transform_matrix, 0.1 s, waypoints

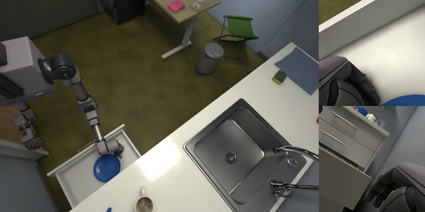R 146 -212 559, 60 19 -77, 78 7 62, 38, tips 15 20 124, 23 73 126, 5 73 126, -13 73 122, -34 74 110. L 438 256 510, 26 -55 -79, 33 -72 61, 6, tips 15 -37 122, 21 -58 125, 5 -57 126, -12 -56 122, -30 -54 109. Base. Camera 664 393 1791, -34 24 -91, 42 90 9
right matrix: -0.171 0.779 0.604 0.146 0.979 0.067 0.190 -0.212 0.108 0.624 -0.774 0.559; gripper: 0.038; thumb: 0.015 0.020 0.124; index: 0.023 0.073 0.126; middle: 0.005 0.073 0.126; ring: -0.013 0.073 0.122; little: -0.034 0.074 0.110
left matrix: 0.907 0.333 0.256 0.438 0.420 -0.721 -0.551 0.256 0.001 0.608 -0.794 0.510; gripper: 0.006; thumb: 0.015 -0.037 0.122; index: 0.021 -0.058 0.125; middle: 0.005 -0.057 0.126; ring: -0.012 -0.056 0.122; little: -0.030 -0.054 0.109
base: 0.000 0.000 0.000

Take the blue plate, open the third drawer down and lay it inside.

right matrix: -0.168 0.781 0.601 0.146 0.979 0.062 0.194 -0.210 0.114 0.621 -0.775 0.559; gripper: 0.039; thumb: 0.015 0.021 0.124; middle: 0.005 0.072 0.125; ring: -0.013 0.074 0.122; little: -0.033 0.074 0.110
left matrix: 0.907 0.333 0.256 0.434 0.420 -0.719 -0.553 0.266 -0.001 0.609 -0.793 0.524; gripper: 0.018; thumb: 0.015 -0.030 0.123; index: 0.022 -0.065 0.125; middle: 0.005 -0.064 0.125; ring: -0.012 -0.064 0.121; little: -0.031 -0.061 0.109
base: 0.000 0.001 0.000
